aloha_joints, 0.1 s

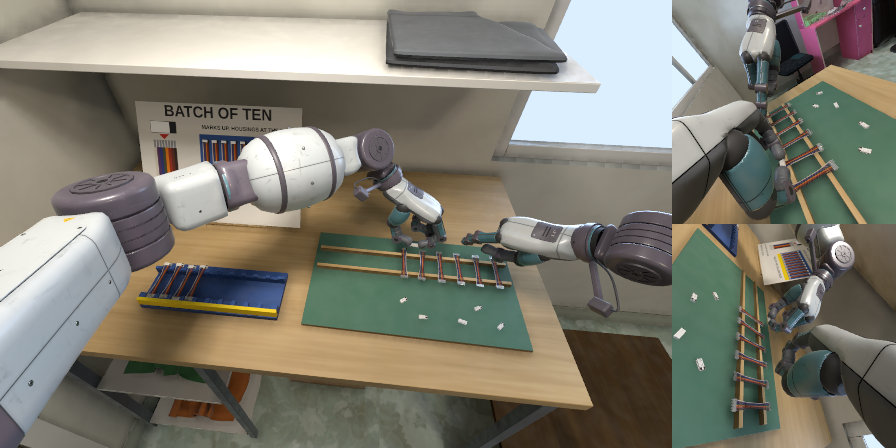R joints 118 81 -120 119 49 -17 4, 643 -362 87, 42 -10 -90, 57 80 17, 0, tips 44 96 117, 40 136 149, 7 50 81. L joints 95 14 -86 72 109 -60 -53, 696 -185 54, -12 -5 -99, 21 98 -8, 3, tips 24 -41 133, 27 -74 135, 9 -56 78. Torso joints 469. Base. Head 0 46. Camera 202 0 631, 70 0 -72, 0 -100 0
[1.658, 0.243, -1.499, 1.263, 1.903, -1.046, -0.930, 0.03, 0.024, -0.041, 0.133, 0.027, -0.074, 0.135, 0.009, -0.056, 0.078, 2.055, 1.407, -2.103, 2.069, 0.849, -0.290, 0.063, 0.00, 0.044, 0.096, 0.117, 0.040, 0.136, 0.149, 0.007, 0.050, 0.081, 0.469, 0.000, 0.000, 0.000, -0.001, 0.798]

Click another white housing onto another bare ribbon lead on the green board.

[1.650, 0.247, -1.500, 1.210, 1.877, -0.989, -0.859, 0.00, 0.025, -0.047, 0.130, 0.028, -0.067, 0.132, 0.009, -0.056, 0.078, 1.959, 1.341, -2.009, 2.086, 0.670, -0.347, 0.265, 0.00, 0.044, 0.096, 0.117, 0.040, 0.136, 0.149, 0.007, 0.050, 0.080, 0.469, 0.000, 0.000, 0.000, -0.001, 0.798]
